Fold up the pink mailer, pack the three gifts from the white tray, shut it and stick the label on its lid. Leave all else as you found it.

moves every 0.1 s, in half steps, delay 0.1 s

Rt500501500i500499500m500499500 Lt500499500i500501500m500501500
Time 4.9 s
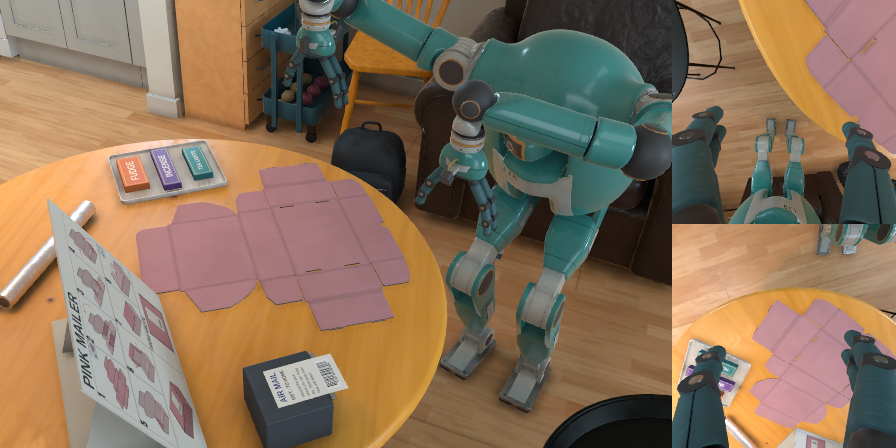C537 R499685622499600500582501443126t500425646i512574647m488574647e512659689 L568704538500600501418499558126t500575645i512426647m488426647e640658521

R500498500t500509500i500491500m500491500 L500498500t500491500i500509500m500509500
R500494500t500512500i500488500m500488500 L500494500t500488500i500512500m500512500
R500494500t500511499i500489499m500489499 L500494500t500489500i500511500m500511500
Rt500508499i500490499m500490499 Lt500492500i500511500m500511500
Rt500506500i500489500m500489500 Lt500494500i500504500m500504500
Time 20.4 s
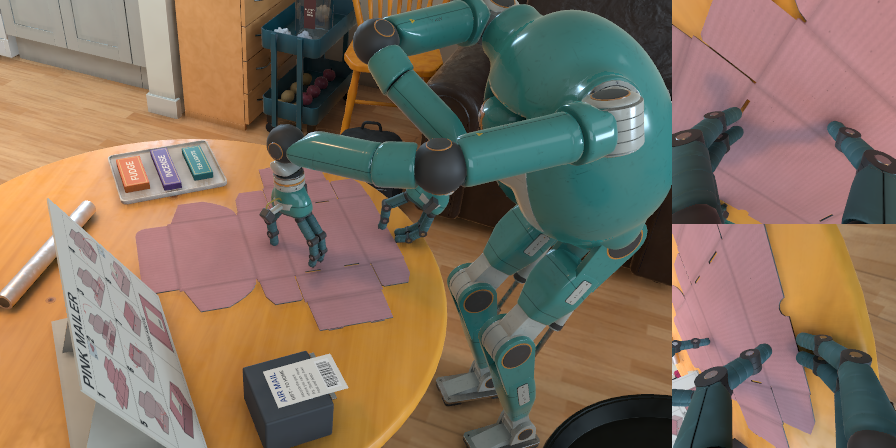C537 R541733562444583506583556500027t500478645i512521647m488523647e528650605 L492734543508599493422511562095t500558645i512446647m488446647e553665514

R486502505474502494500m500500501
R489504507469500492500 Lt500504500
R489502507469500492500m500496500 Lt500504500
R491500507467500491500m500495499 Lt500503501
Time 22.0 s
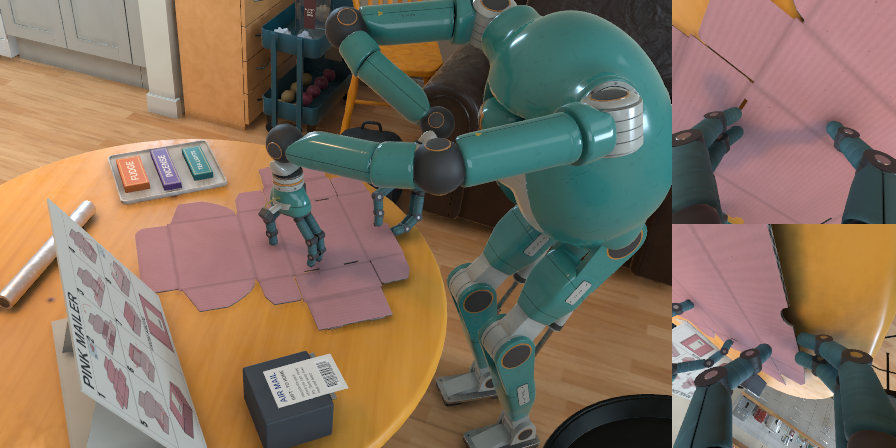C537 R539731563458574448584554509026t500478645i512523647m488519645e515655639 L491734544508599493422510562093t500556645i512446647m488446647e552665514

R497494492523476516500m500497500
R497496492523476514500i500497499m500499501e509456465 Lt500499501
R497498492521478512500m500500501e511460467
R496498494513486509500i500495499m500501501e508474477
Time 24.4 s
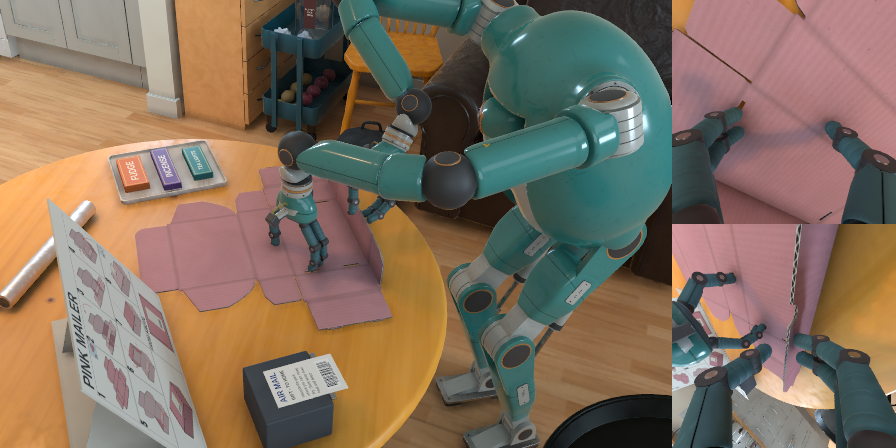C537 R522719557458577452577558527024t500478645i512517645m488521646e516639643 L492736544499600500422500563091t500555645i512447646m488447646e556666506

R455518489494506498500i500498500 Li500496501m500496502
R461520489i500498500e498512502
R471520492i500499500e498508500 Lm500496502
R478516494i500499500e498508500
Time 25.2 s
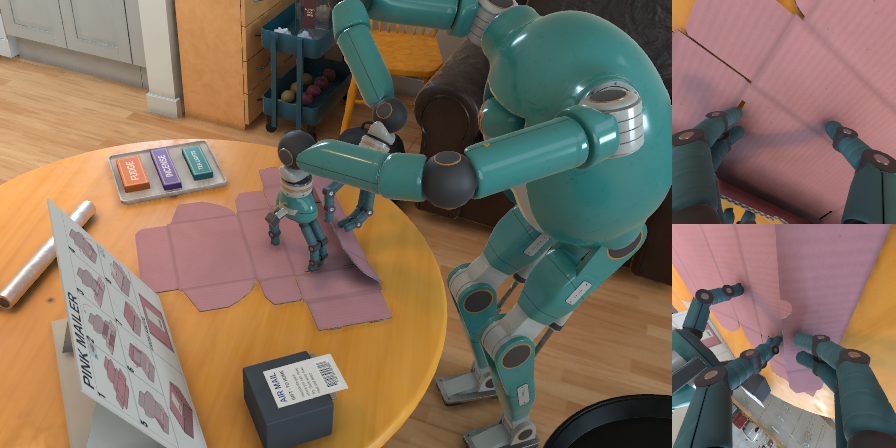C537 R513723555458576450579558522025t500478645i512519646m488521646e515642644 L492735544499600500422500563091t500555646i512446647m488447647e556666506

R490502501i500501502 Li500496499
R489464513502498502500i500502502
R485428533506492502500e512430547 Li500496499
R475434564516474505500e523412570 Li500500499m500493501e512516479
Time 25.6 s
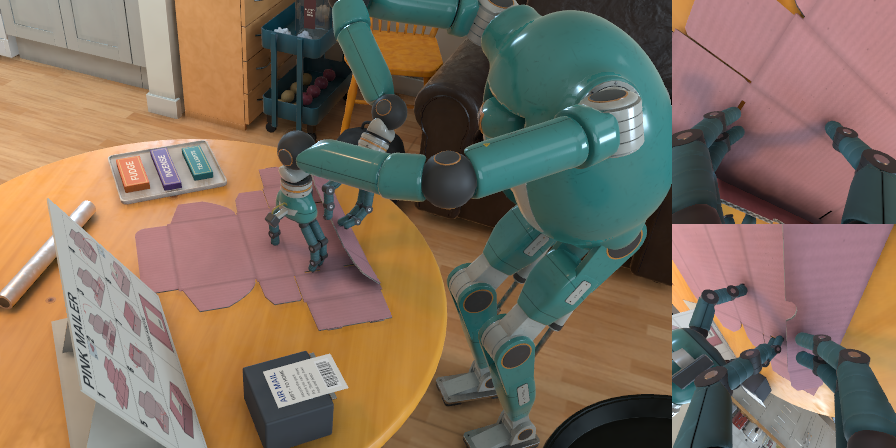C537 R512717557458576450578558524026t500478645i512522648m488521646e516634649 L492735544500600500422500563093t500555646i512443647m488447647e556666506

R463462589525460508500e532416583 L506532496i500502500
R450480599525458508500i500500499e536432585 L506518496i500503500
R441488596522460506500e536446577 L506502496m500493500
R441490588518464505500e536450553 L506490498501504512500
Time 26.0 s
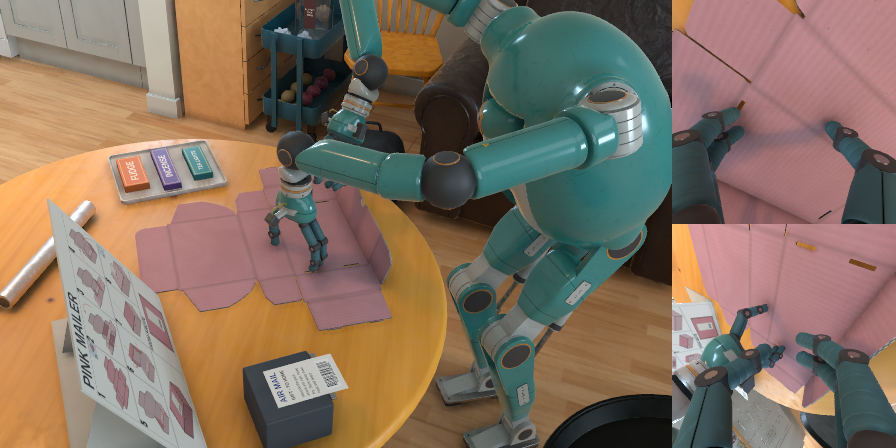C537 R503709576467582453564556553026t500478645i512521647m488521646e524619667 L493735544500600500422500563093t500555646i512445646m488445648e556666505

R446494570516468505500e528458524 L508488503494518522500m500498499
R448496556514472505500e514488525 L512490507486530527500m500504499
R448500548512472505500e503522542 L513494511482534529500m500505500
R444510544508470505500e492558554 L515494513476538530500
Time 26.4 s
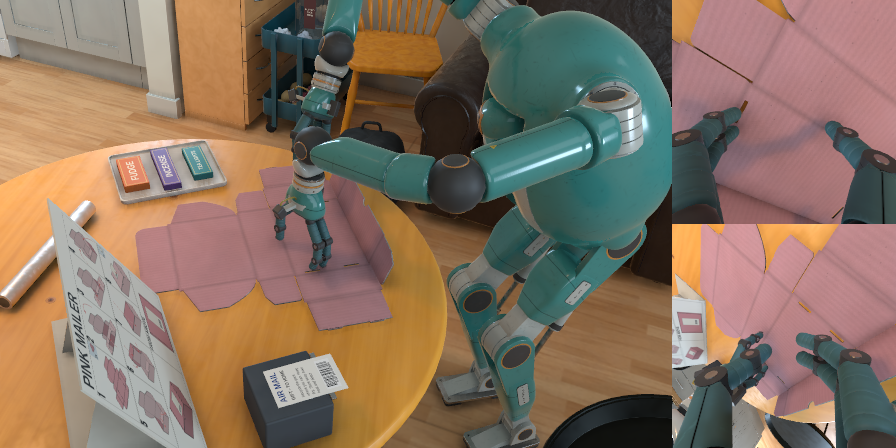C537 R491708591475586455547551572026t500478645i512521647m488521646e527616676 L494733544484598494434493575094t500555645i512446646m488443647e559662498

R433522537502468502500e484588555 L519496517467544532500m500502500
R425530534498466500500e479602541 L521498518464544531500
R416542528496464502500e475598512 L517508513470534524500e498494504
R406552517494464504500e469596482 L508516507481522515500e500512504
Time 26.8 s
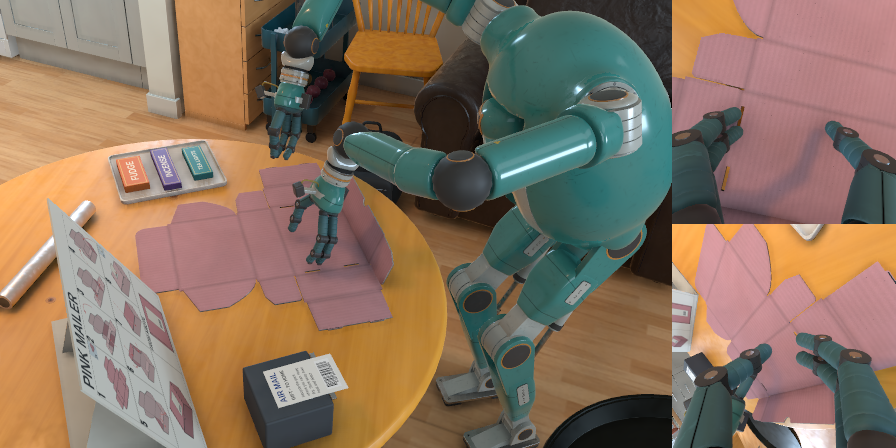C537 R476712599485586451528551581026t500478645i512521647m488521646e523636684 L498732547458588481461502592093t500555646i512446646m488446647e560660497

R423548506496472504500e474582472 L502524502489512507500
R458530503498484502500e487546481 L500530500496504504500
R484512501498494502500 L500526498
L504532496
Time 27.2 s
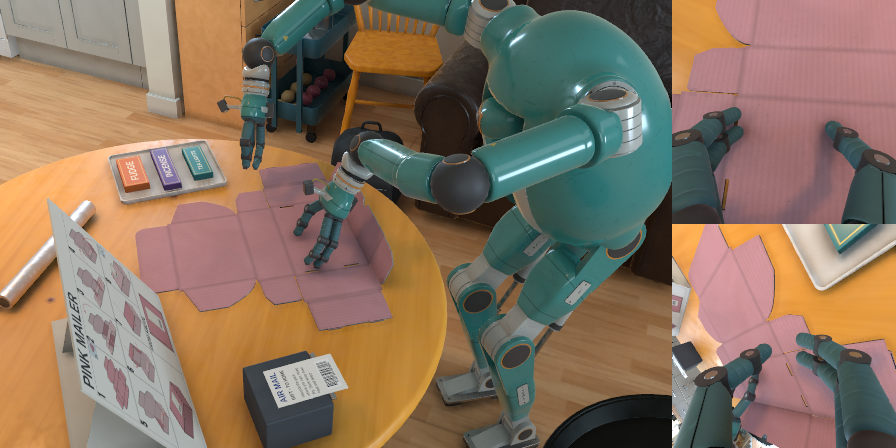C537 R463720601493584446512554583026t500478645i512521647m488521646e519648679 L498735548450584479469505595091t500554645i512446646m488446647e560663497

L502534496t500501500
hold
Lt500503500
L504534494t500503501
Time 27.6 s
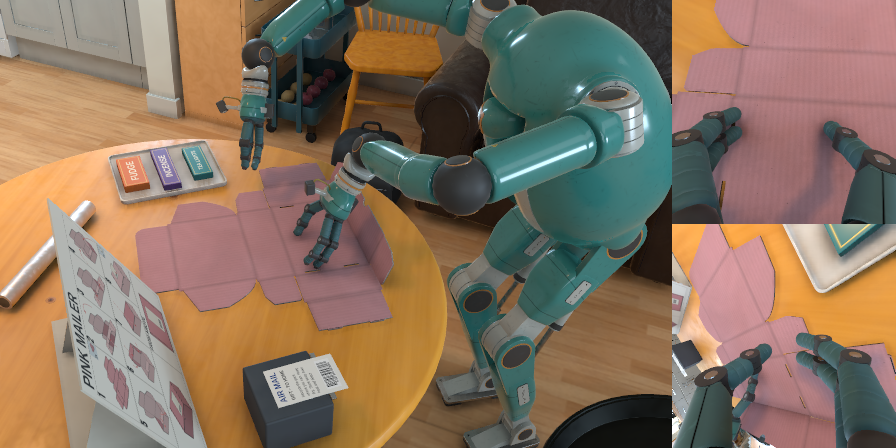C537 R463720601493584446512555583026t500478645i512521647m488521646e519648679 L498735548449583479469505595091t500553645i512446646m488445646e560663497

hold
Lt500504501
R496502500 Lm500502502
R492502499 Lt500505501
hold
Lt500505500
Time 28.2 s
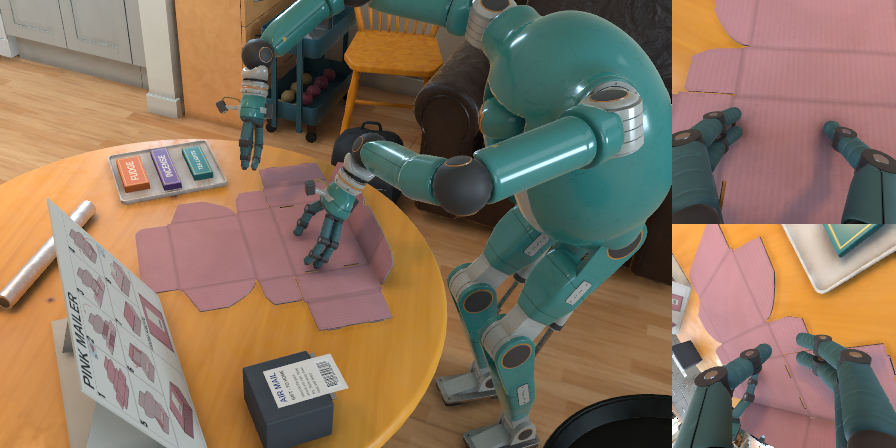C537 R462720601493584446512554583026t500478645i512521647m488521646e519648679 L498735548449583479469505595091t500554646i512446646m488445646e560663497

Lt500506500m500502501
hold
R496512500 Lm500502501
R496548504
R497576508 Lt500506499
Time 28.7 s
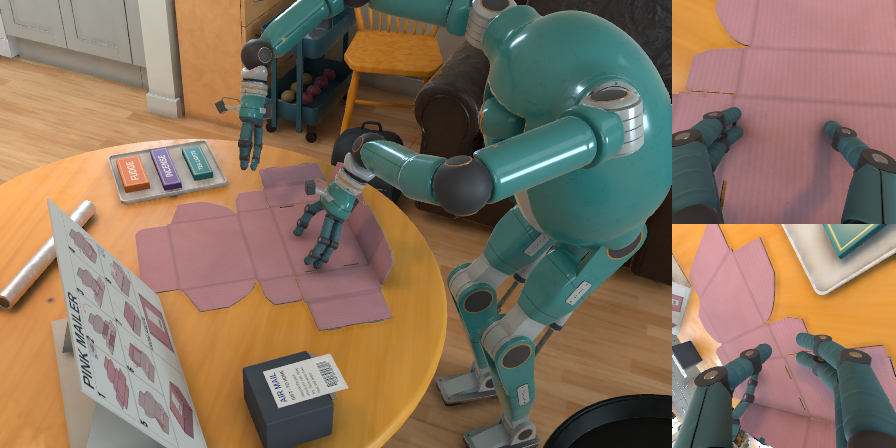C537 R462722601493584446512555583026t500478645i512521647m488521646e519651678 L498735548449583479469505595091t500554646i512446646m488446647e560663497

R497562508 Lt500507499
R496532502
R496516498
R496512500
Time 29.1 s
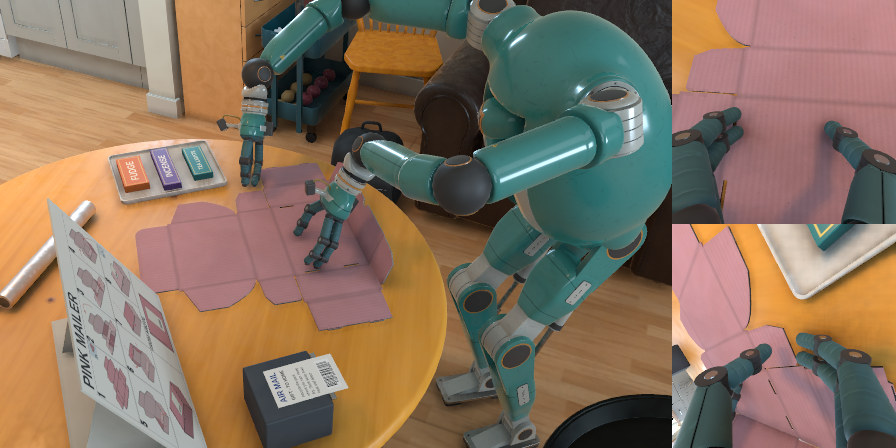C537 R462733602493584446512554583026t500478645i512521647m488521646e518656678 L498735548449583478468505595092t500555645i512446646m488446647e560663497

hold
Lt500507500
Rm500501501
hold
R496504500500498500500i500502500
R496506500
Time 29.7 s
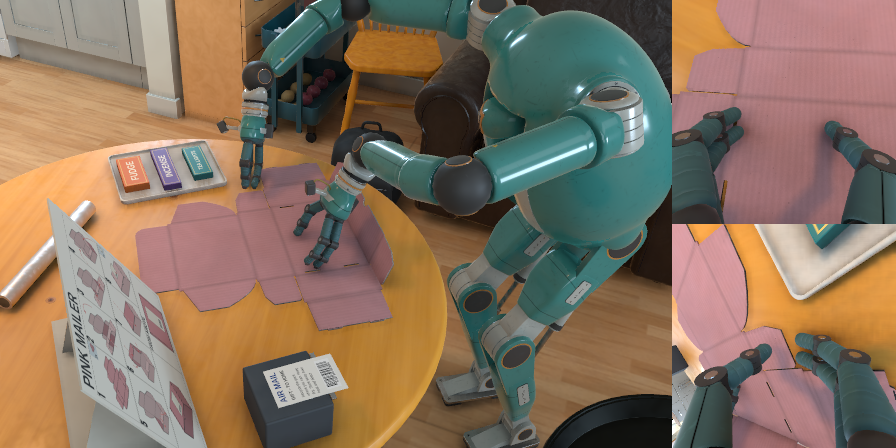C537 R462733602493584446512554583025t500478645i512520646m488520646e518656678 L498735548449583478469505595092t500555646i512446646m488446647e560663497

R496506498 Lm500500501
R498506494i500502501m500502501
R501508488
R501508486i500502501 Lt500508499
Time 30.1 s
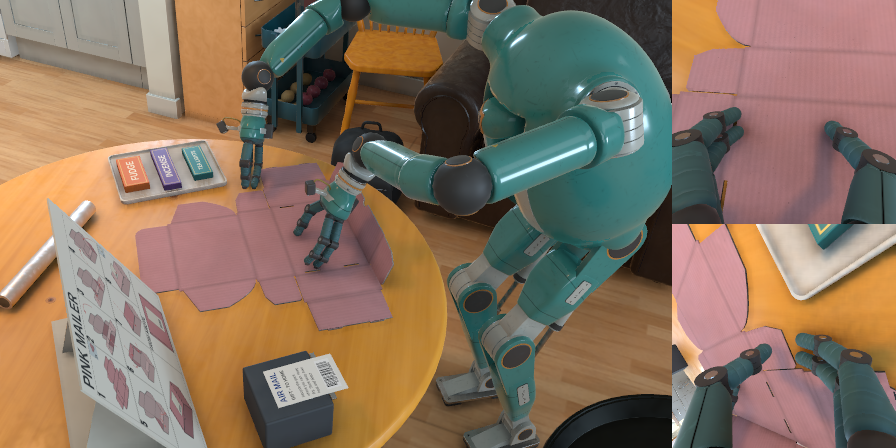C537 R462733601493584446511554583025t500478645i512521646m488520647e518656677 L498735548449583479469505595092t500555646i512446646m488446647e560663497

R501508486m500503501
R501508486i500503501
R501508486
R501508490
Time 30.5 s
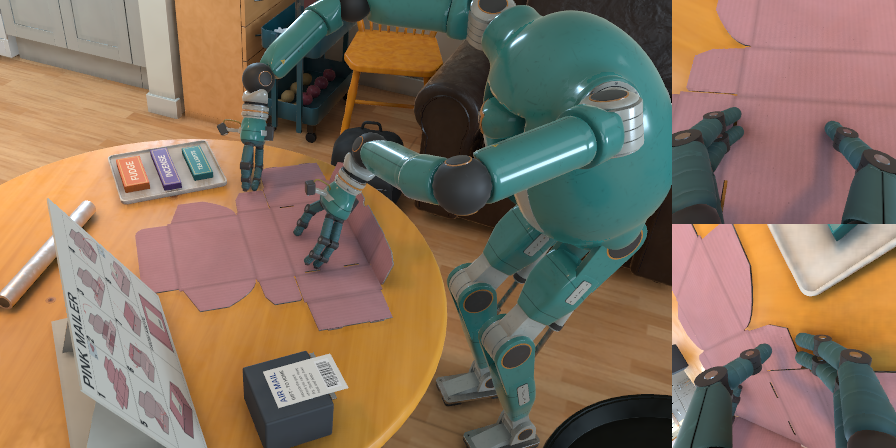C537 R463733599493584446511554583026t500478645i512521646m488521647e518656676 L498735548449583478468505595092t500555645i512446646m488446647e560663497

R503510492m500503501
R503510492i500502501
R503510492500500498500 Lt500508500m500499501
hold
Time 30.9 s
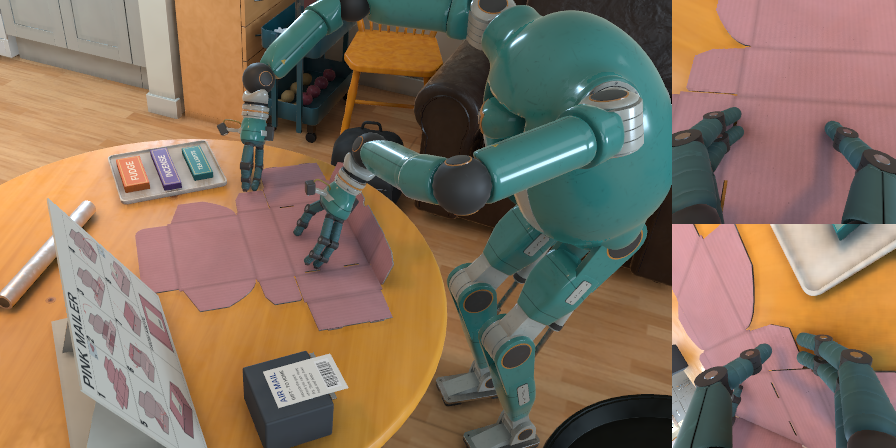C537 R463733599492584447511554583027t500478645i512522647m488522647e518656676 L498735548449583478468505595092t500555645i512446646m488446647e560663497

Rm500501500
R496504498500500500500i500501500
R498504494 Lt500509499
R501504490498500498500
R501492490i500499500m500499500
